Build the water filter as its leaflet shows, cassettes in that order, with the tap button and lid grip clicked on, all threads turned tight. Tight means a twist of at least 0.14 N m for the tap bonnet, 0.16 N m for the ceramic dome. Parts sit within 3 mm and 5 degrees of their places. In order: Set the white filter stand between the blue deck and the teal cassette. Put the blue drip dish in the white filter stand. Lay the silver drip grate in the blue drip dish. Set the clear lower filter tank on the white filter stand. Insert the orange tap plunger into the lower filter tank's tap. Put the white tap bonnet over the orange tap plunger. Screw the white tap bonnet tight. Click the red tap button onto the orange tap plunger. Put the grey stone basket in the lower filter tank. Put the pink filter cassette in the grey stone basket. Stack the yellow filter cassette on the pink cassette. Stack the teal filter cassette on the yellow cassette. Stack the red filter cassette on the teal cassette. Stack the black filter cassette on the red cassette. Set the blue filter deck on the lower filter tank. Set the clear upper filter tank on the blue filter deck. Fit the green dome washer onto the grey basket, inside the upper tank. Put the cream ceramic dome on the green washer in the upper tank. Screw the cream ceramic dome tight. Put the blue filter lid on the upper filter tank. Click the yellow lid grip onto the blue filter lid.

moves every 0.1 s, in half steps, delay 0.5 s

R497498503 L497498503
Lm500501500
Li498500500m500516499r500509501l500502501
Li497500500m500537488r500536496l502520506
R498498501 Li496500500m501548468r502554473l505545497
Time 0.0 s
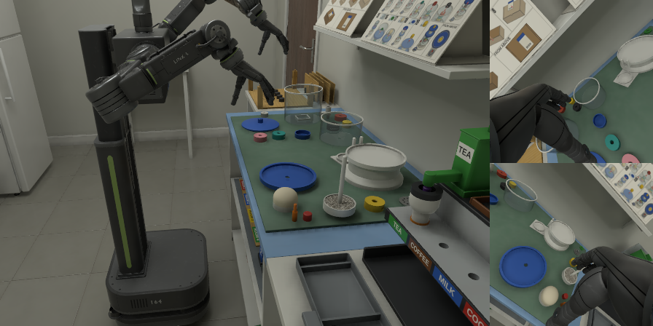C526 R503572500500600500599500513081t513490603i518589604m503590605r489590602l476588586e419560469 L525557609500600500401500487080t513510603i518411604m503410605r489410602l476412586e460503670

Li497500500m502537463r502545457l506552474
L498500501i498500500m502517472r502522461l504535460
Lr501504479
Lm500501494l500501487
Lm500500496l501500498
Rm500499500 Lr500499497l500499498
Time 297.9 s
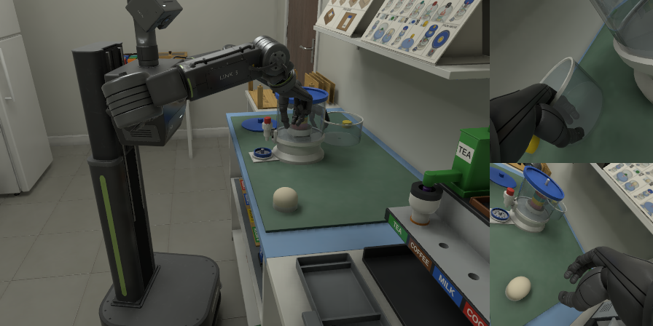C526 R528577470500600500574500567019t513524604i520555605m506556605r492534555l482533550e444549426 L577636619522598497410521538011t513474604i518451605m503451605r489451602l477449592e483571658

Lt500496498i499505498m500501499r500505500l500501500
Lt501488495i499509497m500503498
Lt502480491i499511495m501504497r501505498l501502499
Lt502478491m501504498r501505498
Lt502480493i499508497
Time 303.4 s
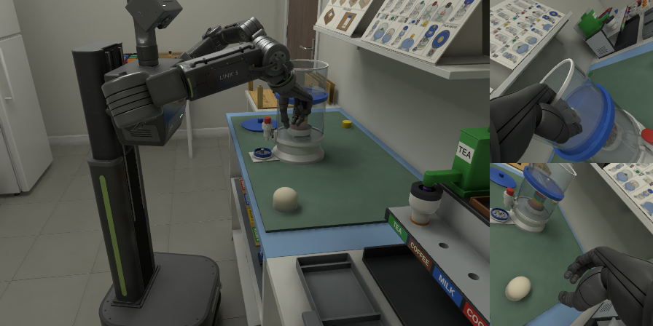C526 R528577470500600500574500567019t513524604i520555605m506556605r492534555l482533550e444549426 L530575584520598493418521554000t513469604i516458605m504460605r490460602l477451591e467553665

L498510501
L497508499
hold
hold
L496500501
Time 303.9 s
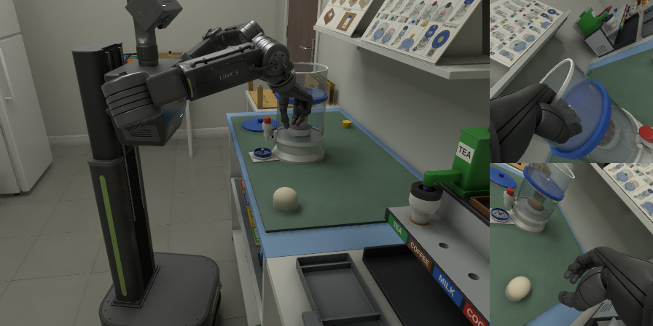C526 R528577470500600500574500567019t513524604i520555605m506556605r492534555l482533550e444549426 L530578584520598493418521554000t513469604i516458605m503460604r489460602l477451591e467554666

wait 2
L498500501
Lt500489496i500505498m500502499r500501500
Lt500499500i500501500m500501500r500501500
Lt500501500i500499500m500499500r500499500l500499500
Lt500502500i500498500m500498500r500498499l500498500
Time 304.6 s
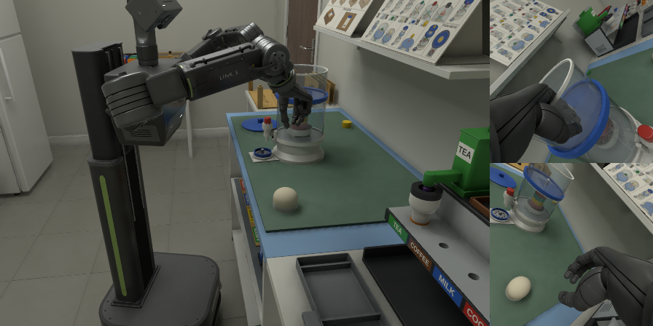C526 R528577470500600500574500567019t513524604i520555605m506556605r492534555l482533550e444549426 L530579584520598492418521553000t513469604i516458605m503460604r489460602l477451591e467555666

Li500498500m500497500r500497500l500497500
Lt500502500i500497500m500497500r500497500l500497500
L498498501t500508500i500489500m500488500r500487500l500491500
Lt500509500i500489500m500488500r500488500
Lt500506500i501491500r500489500l501495500
Lt500501500m500495501l501500500
Lt500498500r501498500
hold
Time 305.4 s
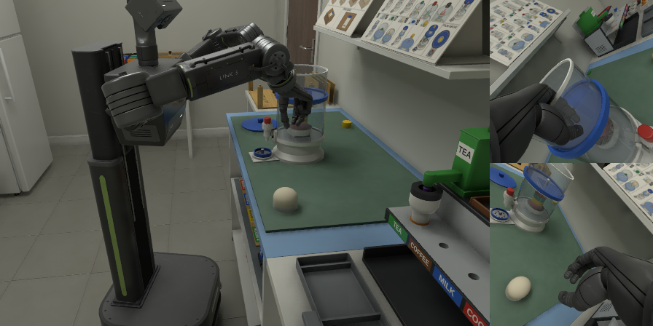C526 R528577470500600500574500567019t513524604i520555605m506556605r492534555l482533550e444549426 L530579584521598492418521553007t513474604i516453606m503455605r489455602l476446591e467555666

hold
L498476501
L498452501e500476494
L498420501e502464487
L498400501e503456482
L496390501e504454480
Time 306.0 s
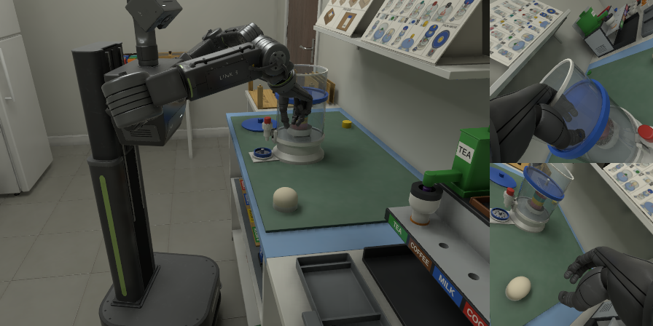C526 R528577470500600500574500567019t513524604i520555605m506556605r492534555l482533550e444549426 L530579584521598492418521553021t513478604i517444606m503444605r490444602l477442591e467555666

L496390499e506454477
L496402499e506458477
L496420499e504466480
L497448499
L498472501
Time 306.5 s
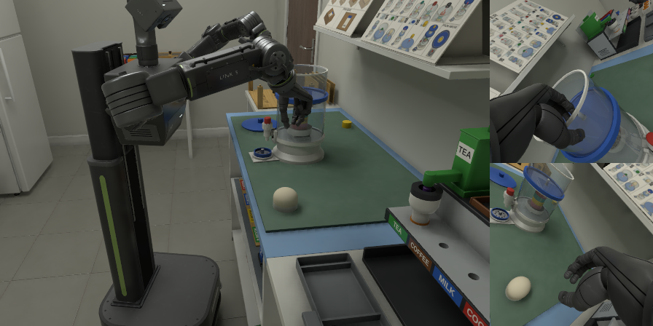C526 R528577470500600500574500567019t513524604i520555605m506556605r492534555l482533550e444549426 L530565584521598493418521553020t513477604i517444606m503444605r490444602l477442591e467549664

hold
hold
hold
hold
Lt500501500i500498500
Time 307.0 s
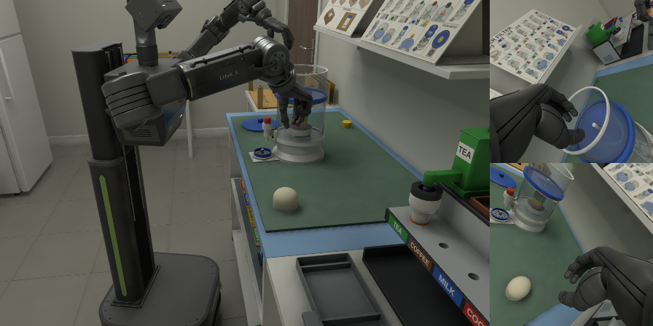C526 R528577470500600500574500567019t513524604i520555605m506556605r492534555l482533550e444549426 L530551584520598493418521554020t513477604i517444606m503444605r490444602l477442591e467542660

Lt499508502i501490502m501495501r500504498l500501500
Lt499519502i502478502m501483502r501517487l502511496
Lt500528500i502474500m502473501r501522472l505521484
Lt501526497i502477497m502472499r502518459l505523469
Lr501508469l502514465
Lr500500482l501505477
Lm500497499r500498495l500499490
Lr500499497l501500496
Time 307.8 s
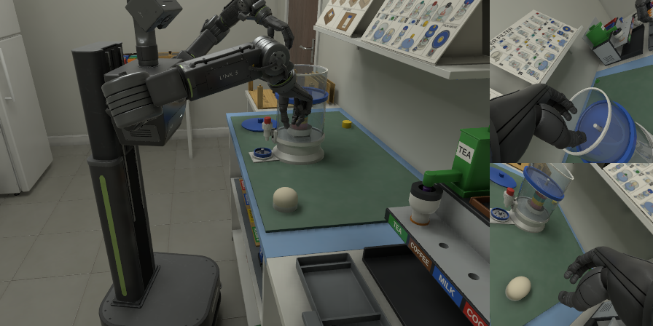C526 R528577470500600500574500567019t513524604i520555605m506556605r492534555l482533550e444549426 L530550584521598492418521553045t512489607i519429608m504434607r490455595l478448589e467542660

Ll500499498 B500499496
B501494485
Ll500500499 B502488468
B503483452
B503478440
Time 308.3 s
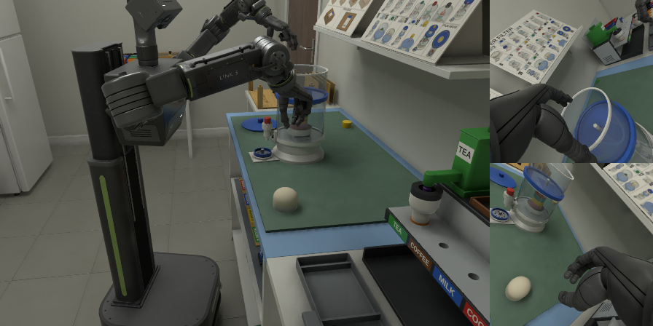C526 R528577470500600500574500567019t513524604i520555605m506556605r492534555l482533550e444549426 L530550584521598492418521553080t513511603i520413605m505411605r491466557l482467553e467542660

B503475432
L496498499500500500500 B503474428
B503475429
B503477436
B502480447
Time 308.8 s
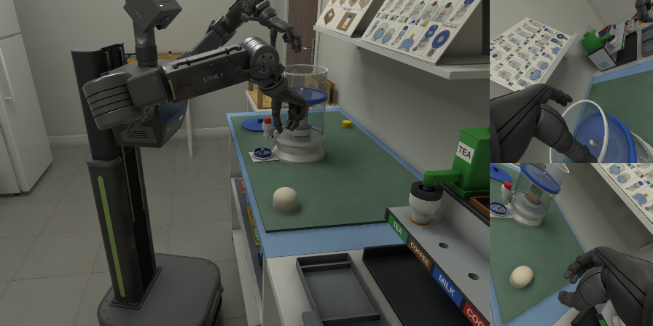C526 R519577453500600500581500559019t513524604i520555605m506556605r492534555l482533550e429549416 L534550567520598490424522562080t513511603i520413605m505411605r492466556l482467550e481542645

B502485460
B501492477
B501497489
B504497486
B509494471
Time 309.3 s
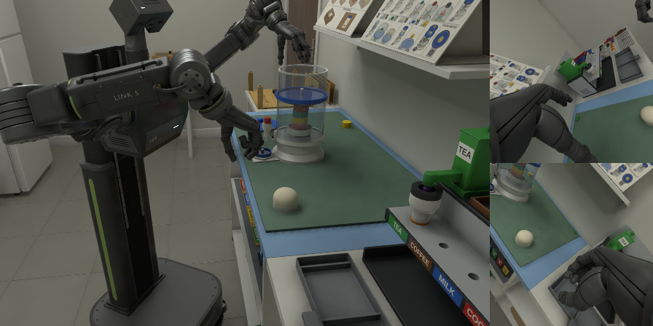C526 R492577416500600500593500537019t513524604i520555605m506556605r492534555l482533550e396549403 L533550523517598486441521578080t513511603i520413605m505411605r492466556l482467550e501542614

B513489454
B516486440
L493498492 B518483432
B519483428
B519483430
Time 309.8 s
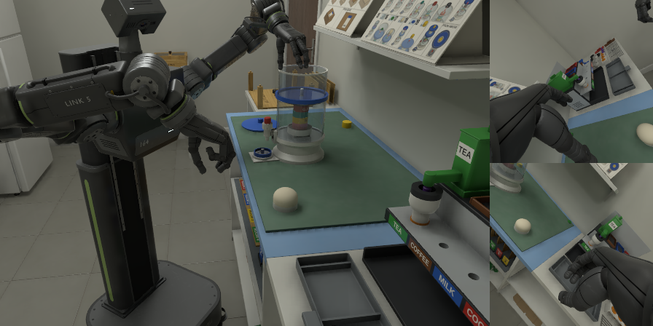C526 R481576407500600499596500530019t513524604i520555605m506556605r492534555l482533550e386549400 L532550510515598484448522583080t513511603i520413605m505411605r492466556l482467550e508542602

B518485435
B515487445
B511491458
B506494475
B503498488
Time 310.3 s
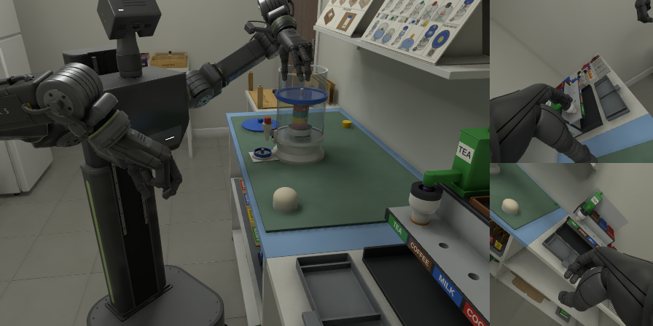C526 R455577381500600500600500507019t513524604i520555605m506556605r492534555l482533550e359549397 L527550470511598482468521592080t513511603i520413605m505411605r492466556l482467550e526542564

B505500487
B511501473
B517500455
B522500442
B526499433
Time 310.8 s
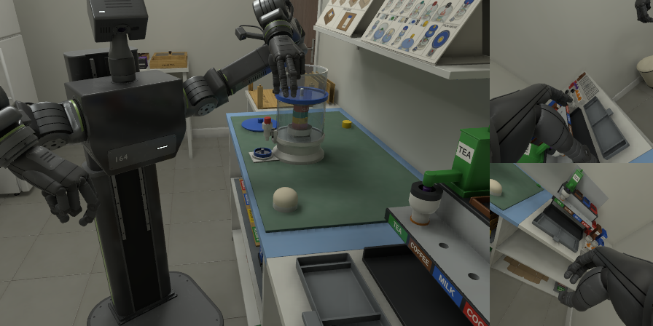C526 R434577367500600500600500492019t513524604i520555605m506556605r492534555l482533550e344549399 L518550444509598480483521596080t513511603i520413605m505411605r492466556l482467550e531542542

B528499429
B527499429
B525500435
B521500445
B516500458
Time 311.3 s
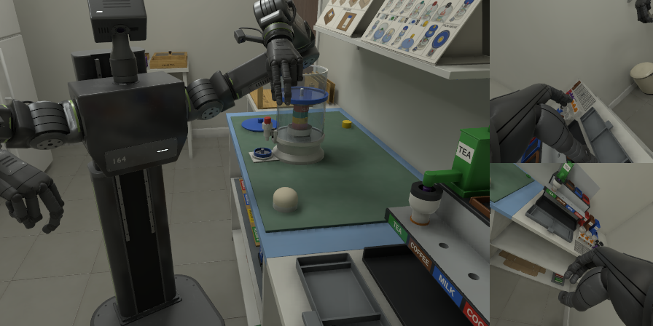C526 R419577360500600500597500478019t513524604i520555605m506556605r492534555l482533550e333549403 L514550424505598479497521598080t513511603i520413605m505411605r492466556l482467550e541542514

B509500475
hold
hold
hold
hold
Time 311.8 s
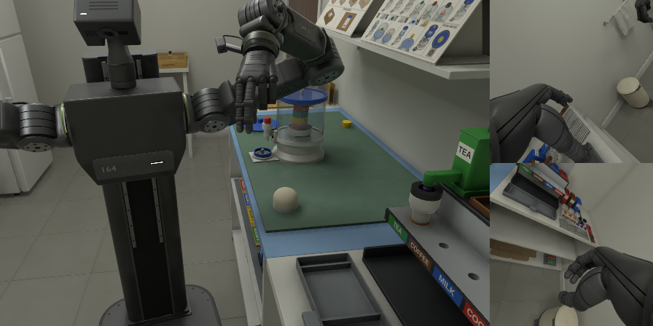C526 R391577351500600500590500456019t513524604i520555605m506556605r492534555l482533550e319549413 L498550392501598478519521596080t513511603i520413605m505411605r492466556l482467550e546542476

hold
hold
hold
hold
L513510515500498500500t500496501i500504500m500504500
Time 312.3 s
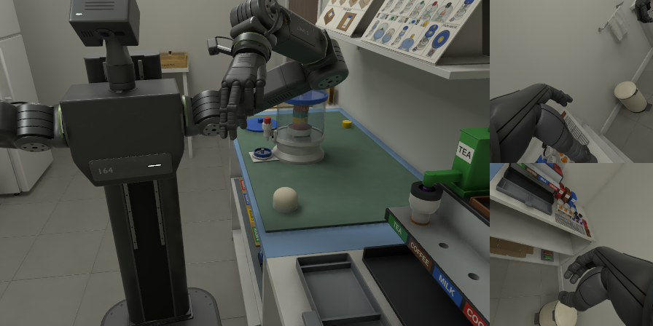C526 R388577351500600500589500454019t513524604i520555605m506556605r492534555l482533550e318549414 L496550389500598478522522595080t513511603i520413605m505411605r492466556l482467550e546542474

L527522525502494499500t500490501i500510500m500510500
L544542539502490499500t500489501i500511500m500512500
L553560550503486501500t499487500m500512500
L565576559503482501500t499495500i500501499m500505500
L571588566504480501500t500495500i500503500m500505500
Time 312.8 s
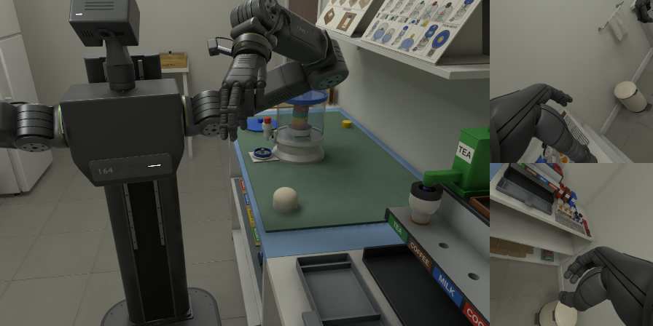C526 R388577351500600500589500454019t513524604i520555605m506556605r492534555l482533550e318549414 L496550389500598478522521595080t513511603i520413605m505411605r492466556l482467550e546543474

L576592570504478501500t500494500i500504500
L577594572506476500500t500497500i500502500m500502500
L580594574506474500500t500494500i500502500m500503500
L582592575506472500500t500501500i500501500m500501500
L585588576504470501500i500501500
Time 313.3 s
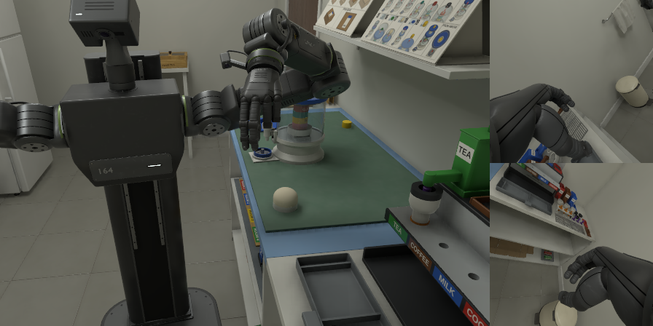C526 R388577351500600500589500454019t513524604i520555605m506556605r492534555l482533550e318549414 L506560396501598479514521597059t512497604i520424605m505425605r492466556l482467550e551555484

L587584578504466501500m500499500e470594591
L590576581504462501500i500499500e459574599
L593570584506456500500e452550603
L594564586506454500500e445524607
L594558588506452500500e441502606
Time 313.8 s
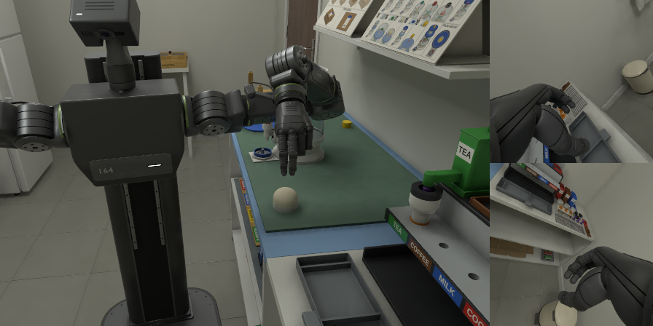C526 R388577351500600500589500454019t513524604i520555605m506556605r492534555l482533550e318549414 L522579410504598483497518598051t513492604i520428605m505428605r492466556l482467550e552577501

L592550587504450501500e440482596
L589542585504448501500e441460592
L586538586505448503500e443446579
L582536588505450503500e442438575
L579536591505450503500e444452563
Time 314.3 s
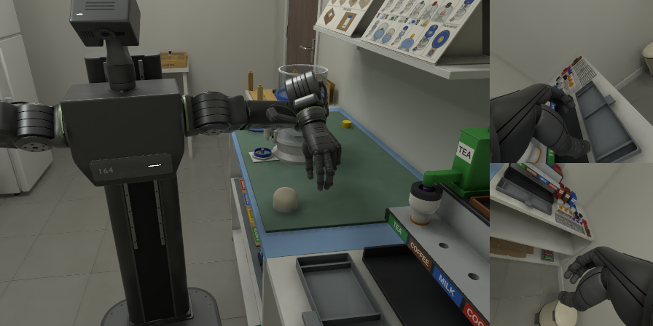C526 R388577351500600500589500454019t513524604i520555605m506556605r492534555l482533550e318549414 L540594426506599487470515594053t512493604i520427605m505427605r492466556l482467550e542588522

L576540596503450503500
L577544598503450503500
L578548597504450505500
L585550593504450505500e474502518
L589548585503450503500e485508511
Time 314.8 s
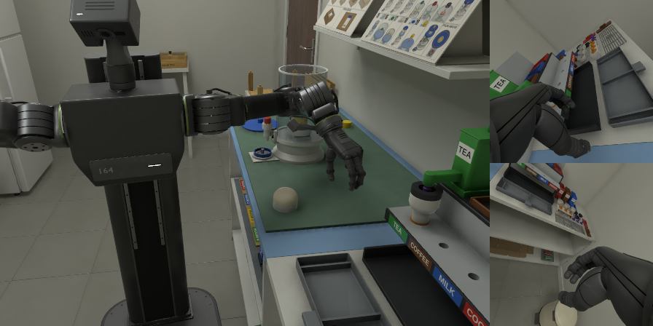C526 R388577351500600500589500454019t513524604i520555605m506556605r492534555l482533550e318549413 L558603442508599492440511579053t512493604i520427605m505427605r492466556l482467550e531579538

L595546577501448504500
L600546572501448504500
L604544566501448504500
L607542561501450502500e530506476
L610540556501450502500e541508464
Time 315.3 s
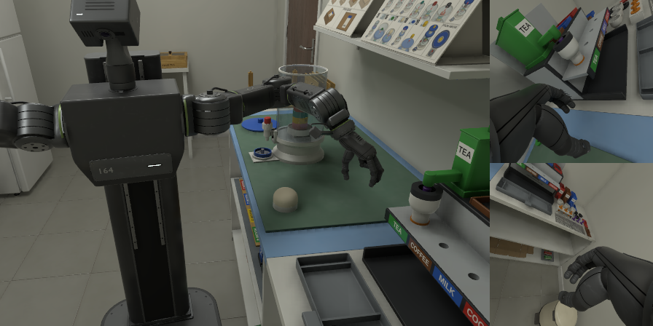C526 R388577351500600500589500454019t513524604i520555605m506556605r492534555l482533550e318549413 L574612461506600497417507555053t512493604i520427605m505427605r492466556l482467550e524578545

L609540554501450502500e546510459
L610538551501450502500e548508454
L610538551501450502500
L612538549500448500500
L612536549500448500500
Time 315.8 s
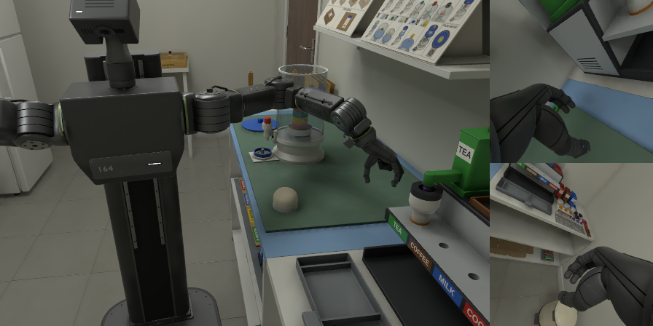C526 R388577351500600500589500453019t513524604i520555605m506556605r492534555l482533550e318549413 L594621474504600499403504523053t512493604i520427605m505427605r492466556l482467550e527579542

L613536546500450500500
L610536545500452500500
L600534540500454500500
L590530535500460500500
L574524529500466500500
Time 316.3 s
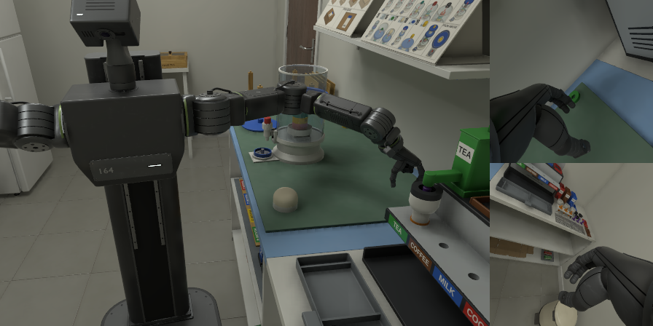C526 R388577351500600500589500454019t513524604i520555605m506556605r492534555l482533550e318549413 L616629484501600500401501489053t512493604i520427605m505427605r492466556l482467550e537579531

L559516521499474498500
L538506513
L520500504
L506498500501496497500
hold
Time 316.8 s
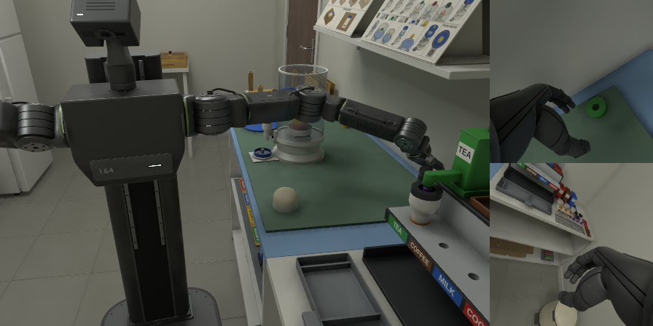C526 R388577351500600500589500453019t513524604i520555605m506556605r492534555l482533550e318549413 L636637493499600500409499459053t512493604i520427605m505427605r492466556l482467550e548579512

hold
hold
L496496480498502501500
L494496460498504501500
L492496446497506499500
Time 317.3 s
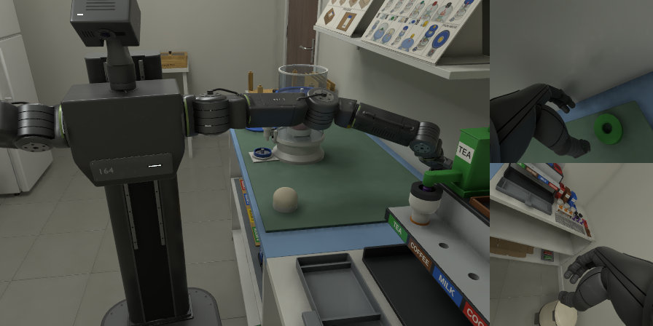C526 R388577351500600500589500454019t513524604i520555605m506556605r492534555l482533550e318549414 L643638495500600500413500451053t512493604i520427605m505427605r492466556l482467550e551579504

L491498444499506498500
L492498461
L495498476500504500500
hold
hold
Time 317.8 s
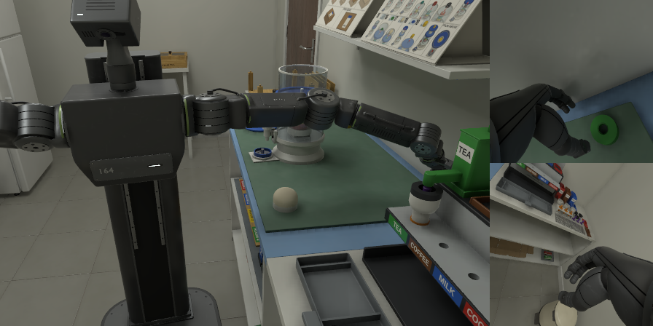C526 R388577351500600500589500453019t513524604i520555605m506556605r492534555l482533550e318549414 L643638491500600500413500451053t512493604i520427605m505427605r492466556l482467550e551578503

hold
hold
hold
hold
L496496501
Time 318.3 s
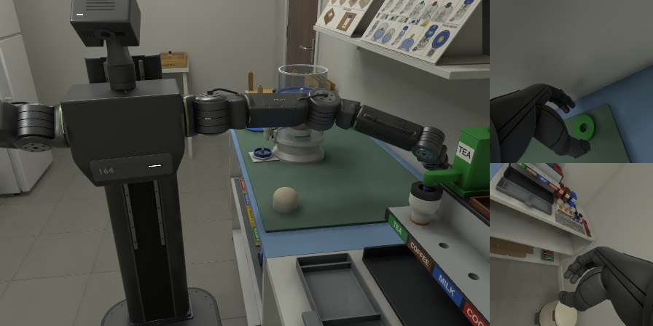C526 R388577351500600500589500454019t513524604i520555605m506556605r492534555l482533550e318549414 L642638485500600500411500454053t512493604i520427605m505427605r492466556l482467550e551578502

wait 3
L497512503
L497524503
L497532505
L499528503t500497500i500503500m500503500
L499520503t500491500i500508500m500508500
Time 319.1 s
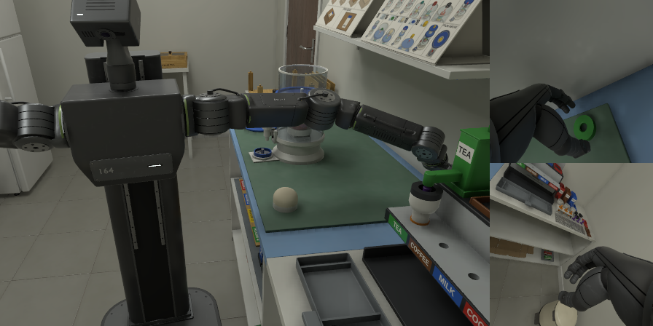C526 R388577351500600500589500454019t513524604i520555605m506556605r492534555l482533550e318549414 L642638485500600500411500454053t512493604i520427605m505427605r492466556l482467550e551578502

L498512501t500488500i500512500m500512500
Lt500488500i500512500m500512500
Lt500499500i500501500m500501500
Lt501494499i500501500m500501499r500500499l500500499
Lt501488497i499503499m500503498r500500497l501500498
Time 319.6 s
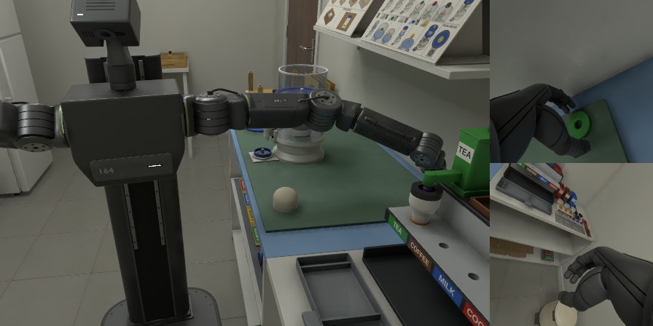C526 R388577351500600500589500454019t513524604i520555605m506556605r492534555l482533550e318549414 L642643485500600500411500454048t513491604i520430605m505430605r492466556l482467550e552579500

Lt501486497i499506499m500506498
Lm500507498l501500498
L496494501t500486497i499508498m500509498r500500498l501500498
L493478498500502500500r500500498
L485462492501506502500r500500498l500500498
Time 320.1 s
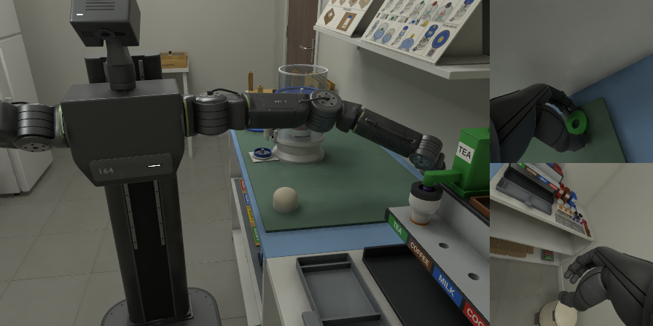C526 R388577351500600500589500453019t513524604i520555605m506556605r492534555l482533550e318549414 L641644485500600500411500454034t513484604i520437606m505436605r492466555l482467550e552579500

L464446480501514502500
L444436467500524500500i500507499r500500498l500500498e473508582
L423428455499532498500e463514595
L408420447497538499500
L398418442497542499500t501486497i499507499r500499498l500499498
L396416440500544500500e465482568
